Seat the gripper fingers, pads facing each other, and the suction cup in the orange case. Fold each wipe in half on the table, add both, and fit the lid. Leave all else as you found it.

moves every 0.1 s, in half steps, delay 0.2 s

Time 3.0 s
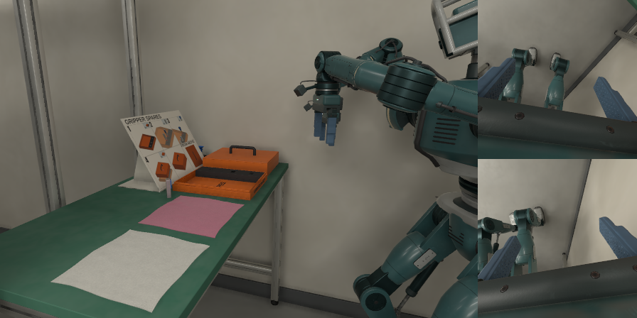C514 R590560556501600500496500600110e653468576 L562541473499600500496500600110e581503402

hold
R500494500 L500494500
R500480500e500482500 L500480500e500480500
R500464500e500464500 L500464500e500464500
R500456500e500456500 L500456500e500456500
R500460500e500458500 L500460500e500460500
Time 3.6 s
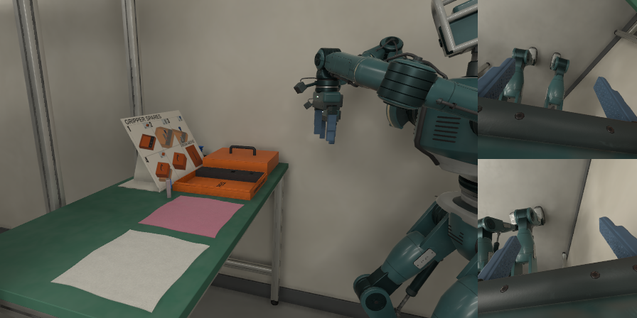C514 R590557556501600500496500600110e653467575 L562538473499600500496500600110e581501402

R500468500e496462500 L500468500e500466500
R500484500 L500484500e498484499
L500496500e500494500
hold
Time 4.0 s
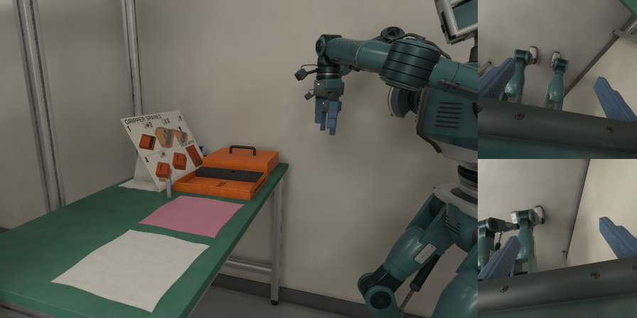C514 R590549556500600501496499600110e653458575 L562530473499600500496500600110e581492402

hold
hold
hold
B504499501
B512497501
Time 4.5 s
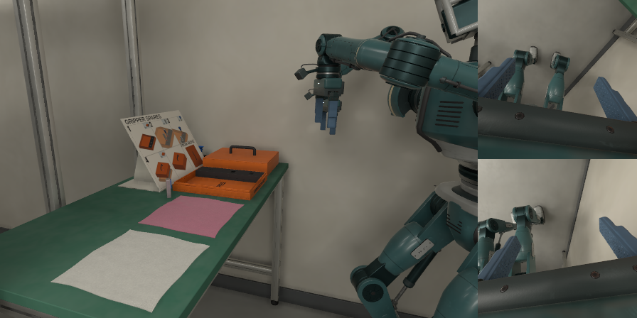C514 R590549556501600500496500600110e653457575 L562530473499600500496500600110e581491402

B522495502
B532494504
B540492505
B547490506
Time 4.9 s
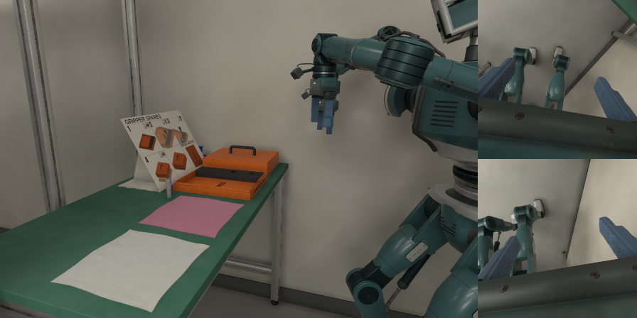C514 R585549557500600501496499600110e648457576 L558529474499600500496500600110e576491403

B553489506
B558488507
B562487508
B565486508
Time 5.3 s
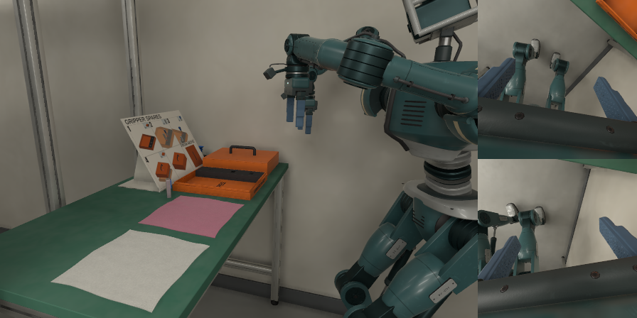C514 R564549559500600500494500600110e625457579 L537530475499600500494500600110e557491405

B567486508
B567486508
B566487508
B563487508
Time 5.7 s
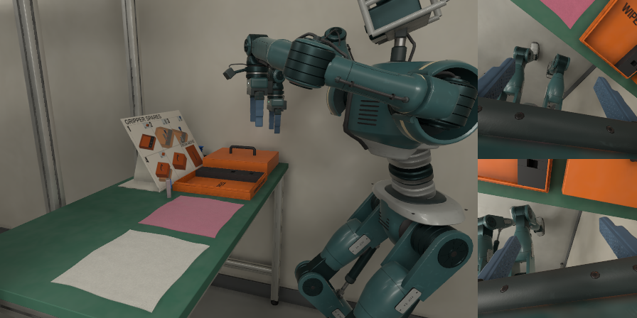C514 R533549561501600500492500600110e594457583 L509530477499600500491500600110e530491407

B560488507
B555488507
B548490506
B540492505
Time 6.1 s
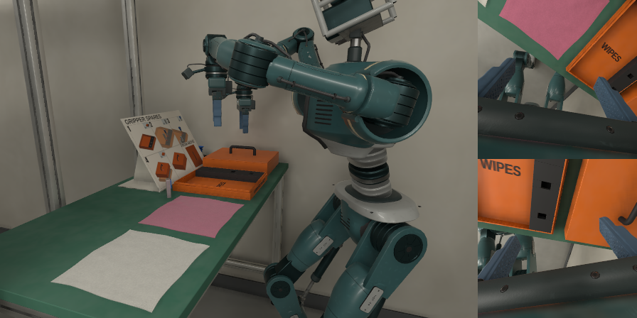C514 R502549562501600501489500599110e563457586 L480530478499600500489500599110e503491408

B533493504
B524495503
B515497502
hold
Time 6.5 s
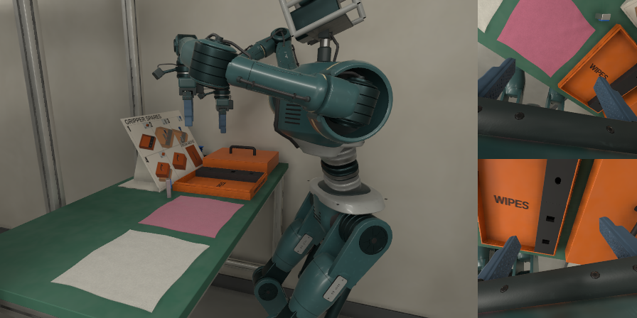C514 R482549563501600501488500599110e543457587 L461530478500600500487500599110e486491409

hold
hold
hold
hold
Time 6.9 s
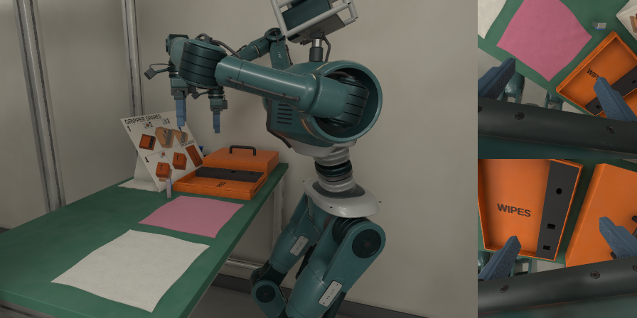C514 R478549563501600501487500599110e538457588 L457530478499600500487500599110e482491409

hold
hold
hold
R496500499
R490500498500498500500e493510508
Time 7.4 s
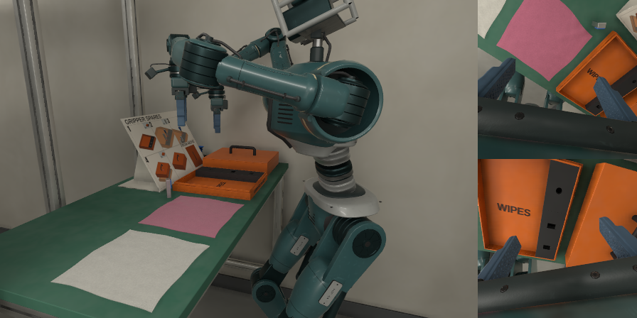C514 R478549563501600501487500599110e538457588 L457530478499600500487500599110e482491409

R482500497502494501500e484522517
R469500496503492503500e477532525
R458498496502494505500e470542531
R451496498502496505500e466554536
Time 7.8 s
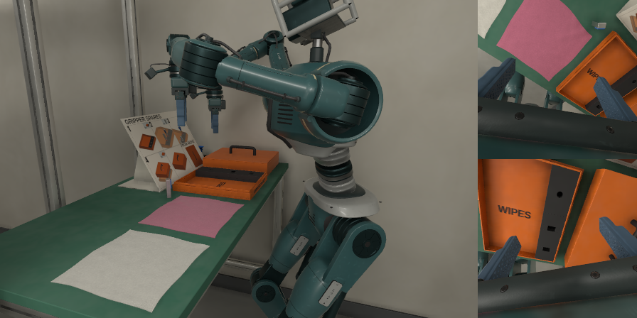C514 R475549563500600502485498599110e537459589 L457530478499600500487500599110e482491409

R445494504503498510500e467566541
R440492510502504512500e468578541
R436490520501512513500e475588542
R439490534500520515500e481598538
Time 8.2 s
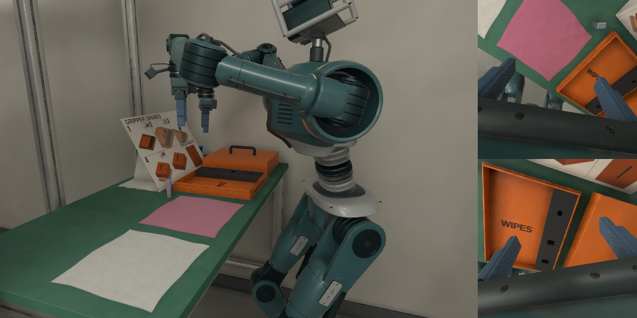C514 R464548563494600503483496598110e530471597 L457530478499600500487500599110e482491409

R447490552498528516500e493602534
R459494570497538514500e502600527
R473500584496544509500e509600521
R490508595495548507500
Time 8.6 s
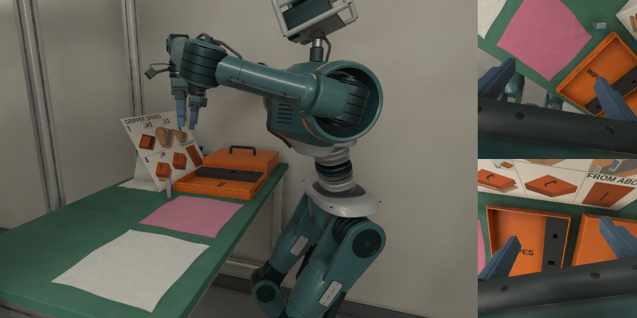C514 R451546572484599504501496600110e526491605 L457530478499600500487499599110e482491409

R509516602497552503500
R523522600496550500500e528574505
R534526589497546497500
R538526578498542495500
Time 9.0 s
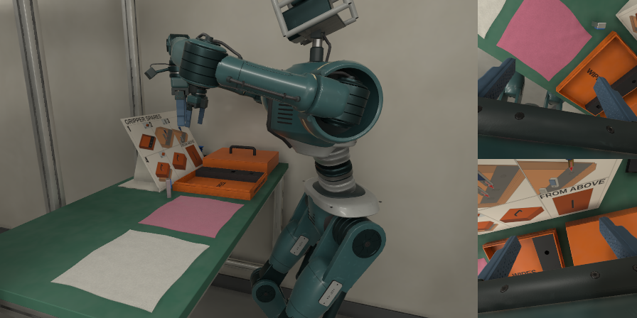C514 R451548592483598507537500593110e529512609 L457530478499600500487500599110e482491409

R535520559498534495500
R527514541498522495500
R513508520499512497500
R504502506
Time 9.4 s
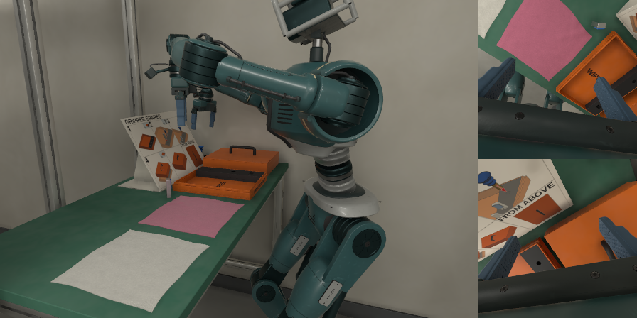C514 R459553608489599509562500579110e535524608 L457530478499600500487500599110e482491409

R500500500502500501500
hold
hold
R491508527505498504460e508498501
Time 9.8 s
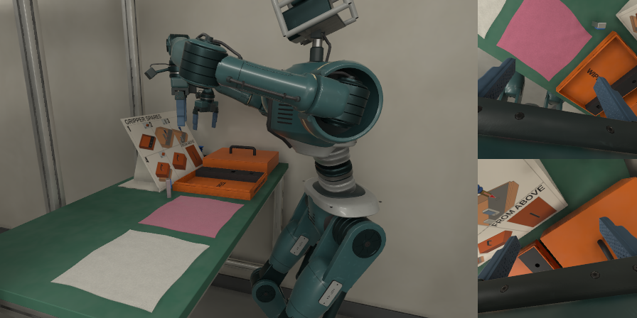C514 R460554609489599509565500576110e536526608 L457530478499600500487500599110e482491409

R482518555507498509460
R476526577510498513460
R472530588513498516460
R464532589514498519460
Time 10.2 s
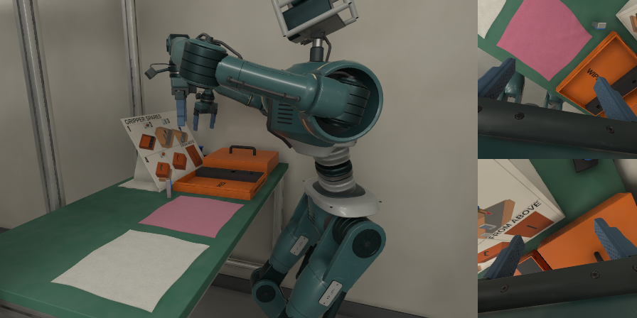C514 R458556617485598512564500577093e537527608 L457530478499600500487500599110e482491409

R459536587514498519467
R454538577515498517500
R449538568515498517500e486476503
R447538557512498518500e483466504
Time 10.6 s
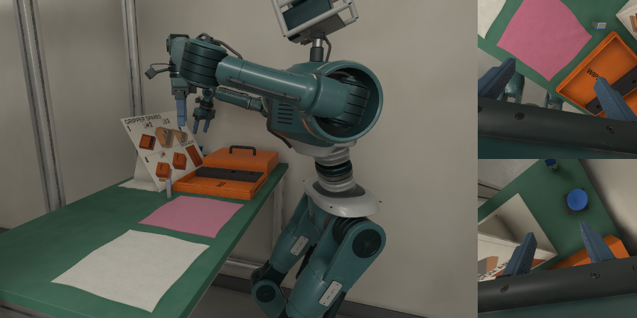C514 R450564636473594521562500578057e537528608 L457530478499600500487500599110e482491409

R447538548511498515500
R448536539509500514500
R454528535510500513500e445398493
R460526529508500512500e431416483
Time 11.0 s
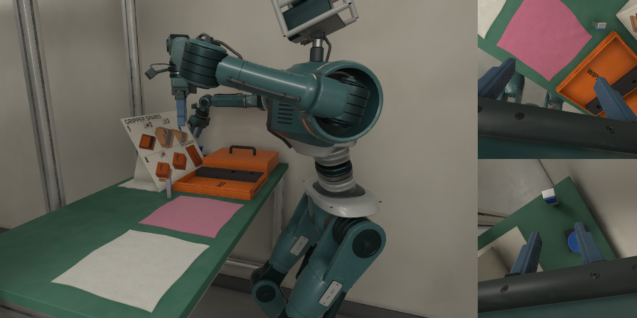C514 R441572647464589528561500579046e532520609 L457530478499600500487500599110e482491409

R462524519505500509500e435454479
R473518513504500506500e457484485
R488508504
hold
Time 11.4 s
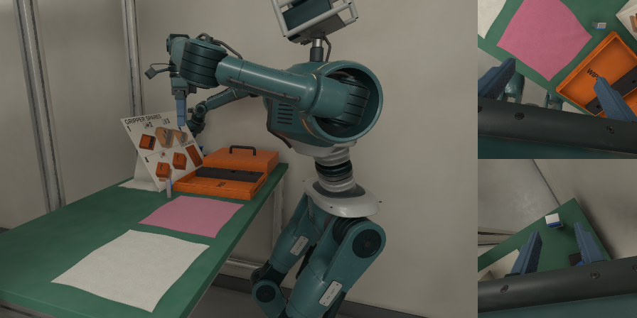C514 R431578654457584534561499579046e519503606 L457530478499600500487500599110e482491409

R498500499
hold
hold
R521494496e539518516
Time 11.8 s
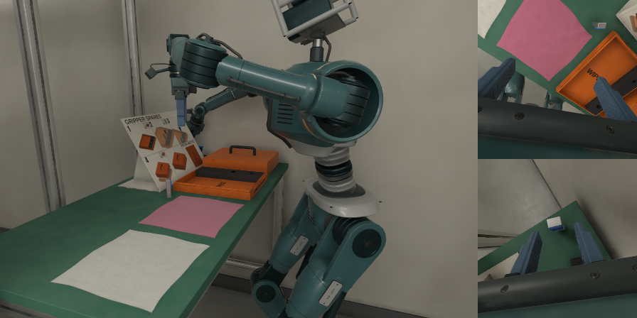C514 R431578654456583534561500579046e516503605 L457530478499600500487500599110e482491409

R539488488e581558528
R543490483499498502500e596608523
R536490484e573618505
R539490490
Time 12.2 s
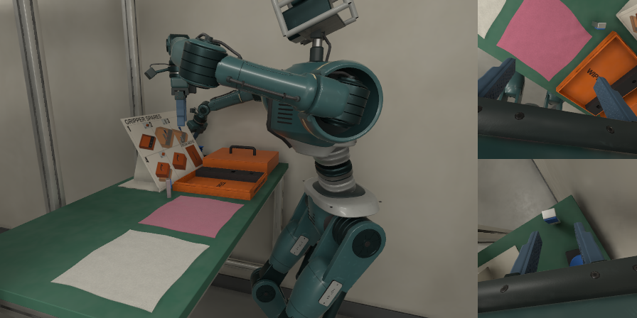C514 R436577652456583534560500580046e525508608 L457530478499600500487500599110e482491409

R526492493503502499500
hold
R502500501
hold
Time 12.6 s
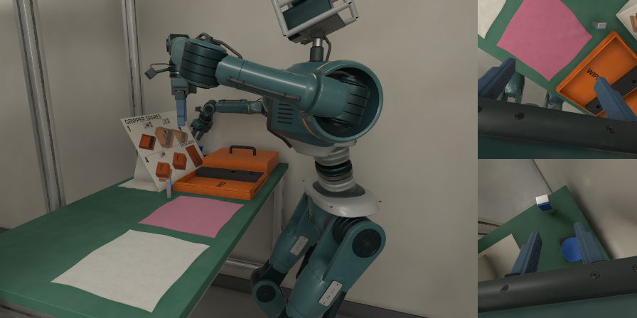C514 R442575650455583534560499580046e537527608 L457530478499600500487500599110e482491409

hold
Re499514497
Re499530493
R501502503e494542489
Re493544486
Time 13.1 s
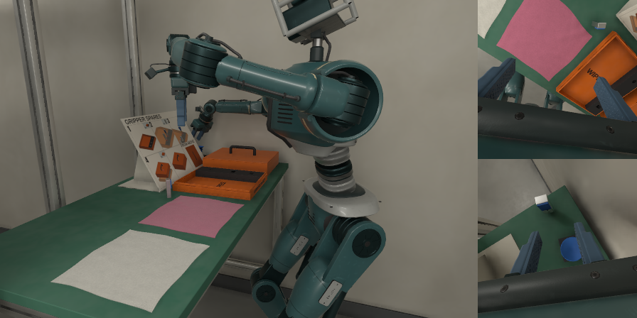C514 R442575650456583534561499580046e537528608 L457530478499600500487500599110e482491409

Re489544485
R500500500500500500500e490544483
R500500500e489536485
Re493520491
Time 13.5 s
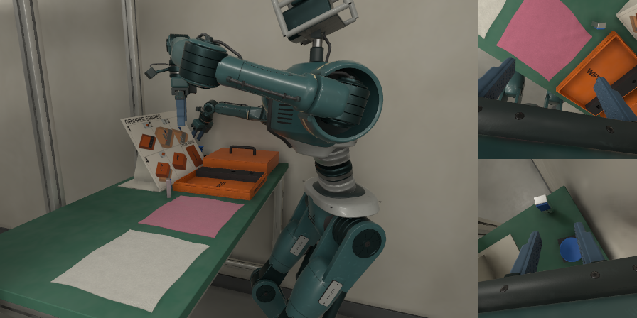C514 R442575650456583534560499580046e536537605 L457530478499600500487500599110e482491409

hold
hold
R479510504
R456518513500498500500
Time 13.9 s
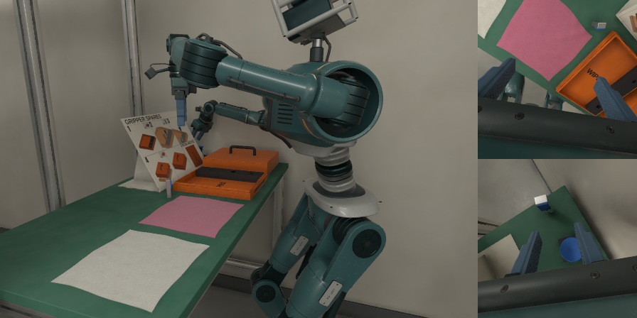C514 R442575650456583534560500580046e534542603 L457530478499600500487500599110e482491409

R446522517
R446524517499498502500
R457526515
R469530513
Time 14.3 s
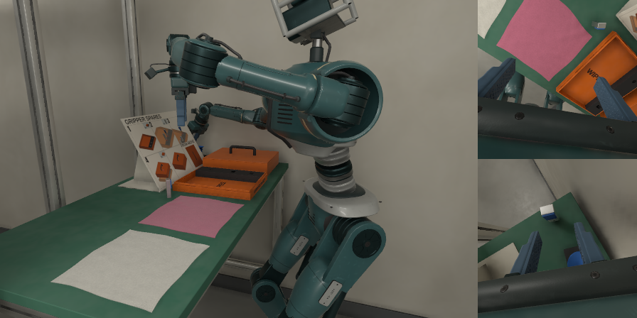C514 R434579652456583534560499580046e527540602 L457530478499600500487500599110e482491409

R477534515
R480536513
R482532512
R486526509
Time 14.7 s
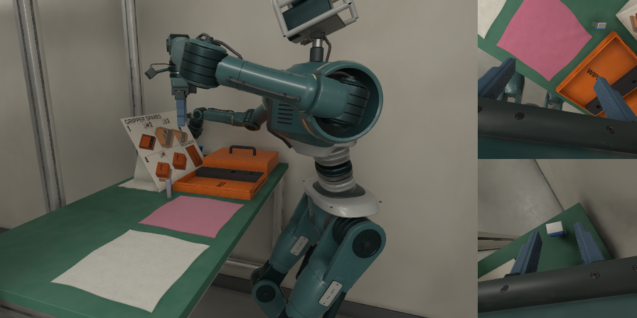C514 R427585655455583533559500581046e516541599 L457530478499600500487500599110e482491409

R491512505
R497504501
R500500500
R500500500500500500460
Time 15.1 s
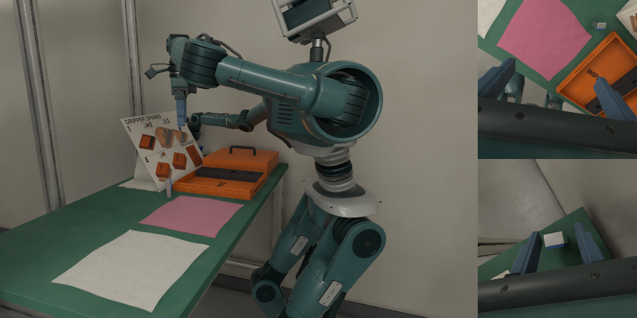C514 R424590657455583533559500581046e510542595 L457530478499600500487500599110e482491409

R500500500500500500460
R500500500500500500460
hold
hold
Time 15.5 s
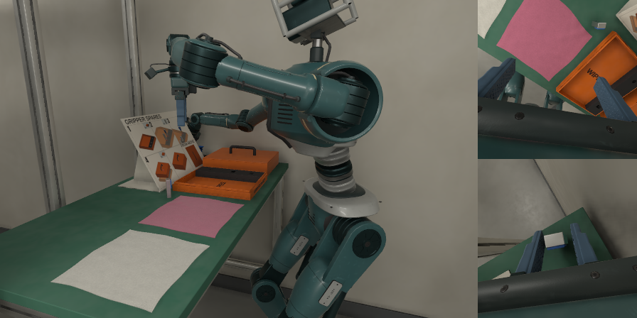C514 R424590657455583533559500581032e509542595 L457530478499600500487500599110e482491409

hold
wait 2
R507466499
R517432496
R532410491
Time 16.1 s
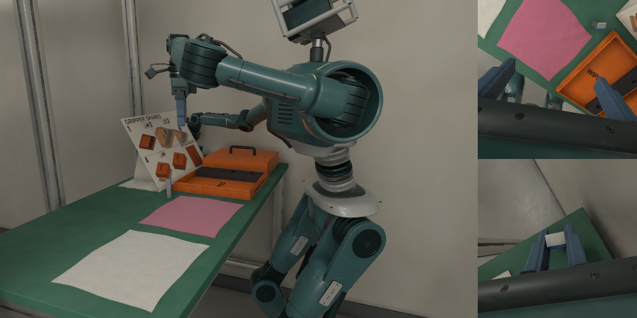C514 R424591657455583533559500581021e509542595 L457530478499600500487500599110e482491409

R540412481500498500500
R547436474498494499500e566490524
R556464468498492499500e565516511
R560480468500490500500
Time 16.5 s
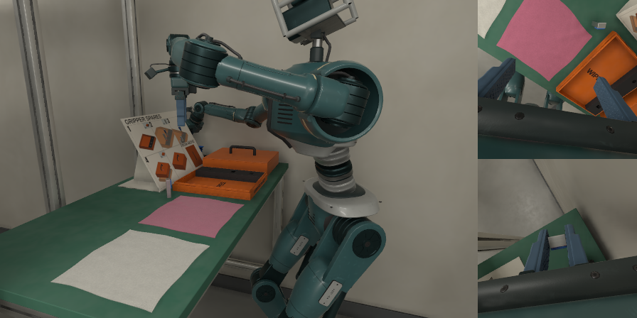C514 R429574655454582534559500581023e520537602 L457530478499600500487500599110e482491409

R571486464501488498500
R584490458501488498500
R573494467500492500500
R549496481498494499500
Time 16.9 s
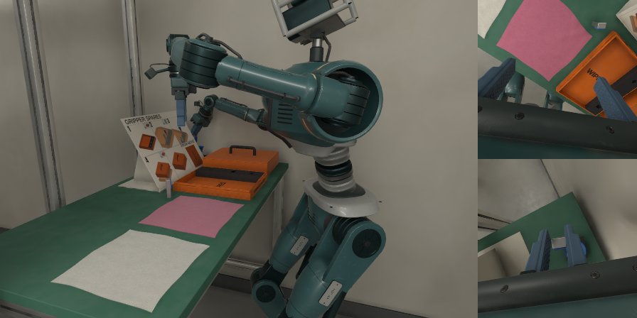C514 R440568649452583530554500584021e535543603 L457530478499600500487500599110e482491409

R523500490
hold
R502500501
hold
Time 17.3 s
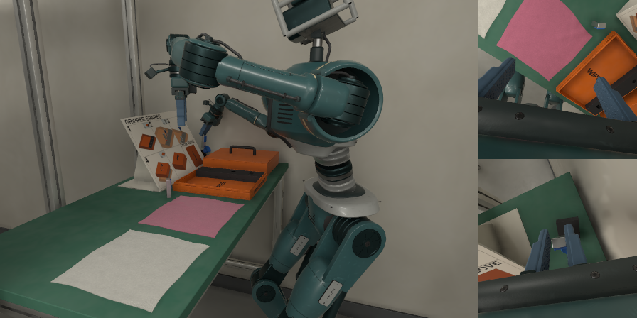C514 R453567642451583527548500588021e544550599 L457530478499600500487500599110e482491409

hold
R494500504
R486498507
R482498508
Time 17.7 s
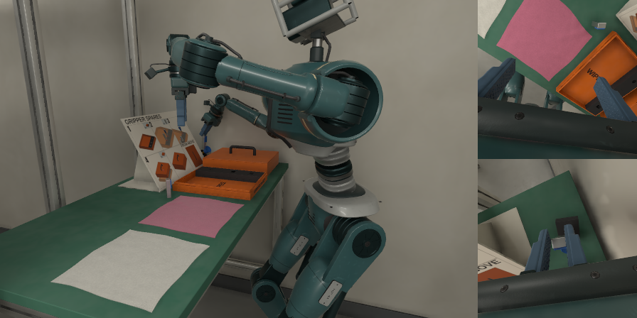C514 R454567643451583527549500587021e544550599 L457530478499600500487500599110e482491409

R482500508
R478500511
R476500512
R473502513
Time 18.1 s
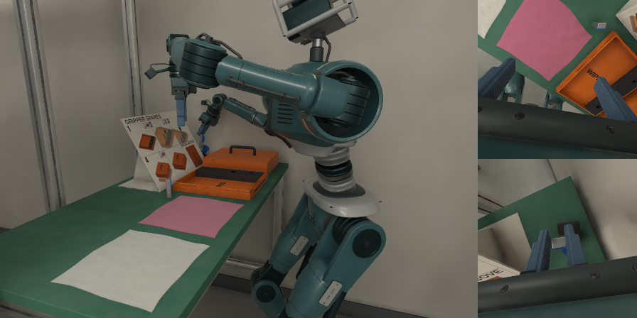C514 R450567644451583527548500587021e541547601 L457530478499600500487500599110e482491409

R473502513
R473500513
R473500513
R473502513
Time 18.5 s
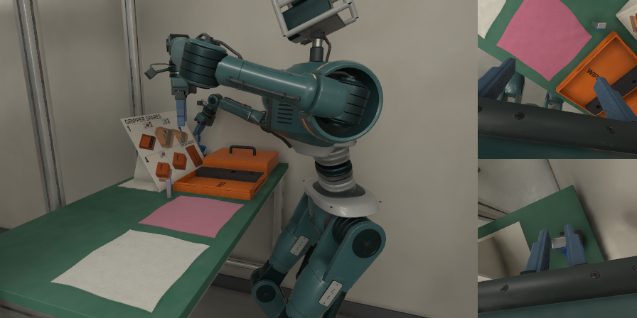C514 R445567647451583527548500587021e536544602 L457530478499600500487500599110e482491409

R473502513
R471500514
R466502515
R466502515
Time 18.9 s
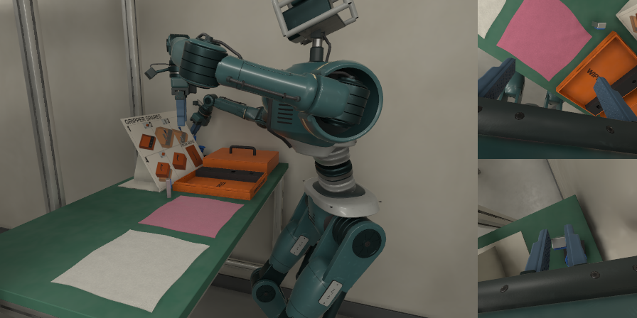C514 R438568650451583527548500587021e531539604 L457530478499600500487500599110e482491409

R471502514
R482500508
hold
R500500500
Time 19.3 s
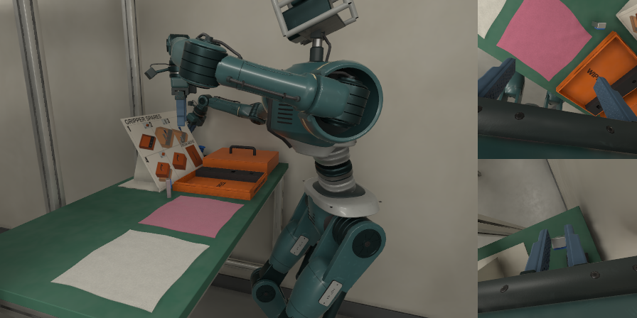C514 R431568654451583527548500588021e524534604 L457530478499600500487500599110e482491409

hold
R500502500
R497518503498500495500
R493538506496500490500
R489548506492500488500
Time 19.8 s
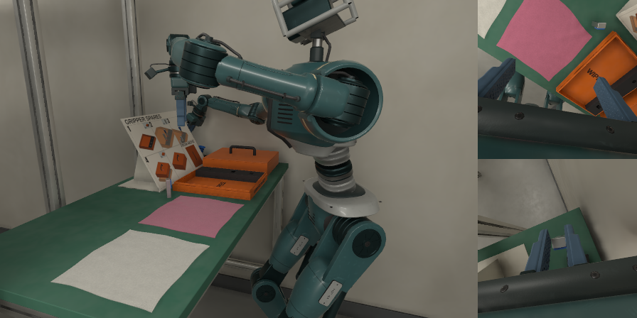C514 R431569654452583527548500587021e523534603 L457530478499600500487500599110e482491409

R488548504492500488500
R491536501497500492500
R496526500500500496500
R499518502
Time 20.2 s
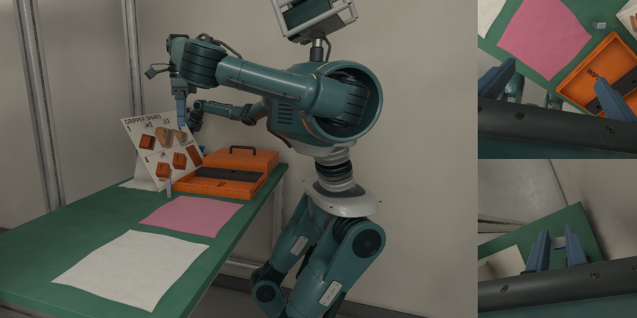C514 R429578655459589522548501588021e513535600 L457530478499600500487500599110e482491409

R500516500498500499521
R502510501
hold
hold
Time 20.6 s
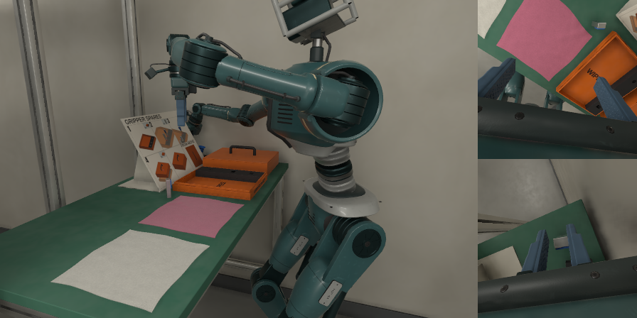C514 R428582655460589522548500588031e511536598 L457530478499600500487500599110e482491409

hold
hold
R499496497
R500488494502502501504
R511486494504506506500
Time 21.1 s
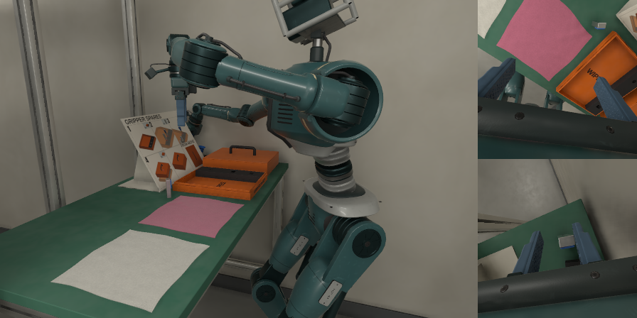C514 R429582655460589522548500588042e511536598 L457530478499600500487500599110e482491409

R525490491504508510500
R530494488506508511500e575518517
R531496487508510512500e571522511
R525498493505508509500
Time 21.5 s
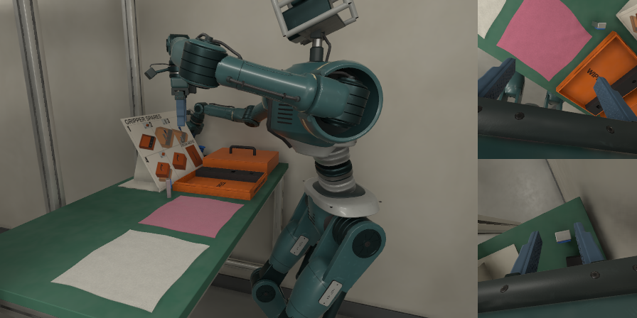C514 R431580654458587525552500586046e519537601 L457530478499600500487500599110e482491409

R512498498
hold
R501504498500500500500
hold
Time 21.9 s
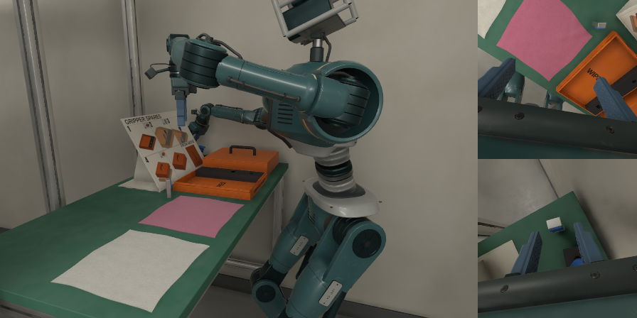C514 R436579652454583531556500583046e529540603 L457530478499600500487500599110e482491409

hold
R490514504500498500500
R479530509500494500500
R476540512
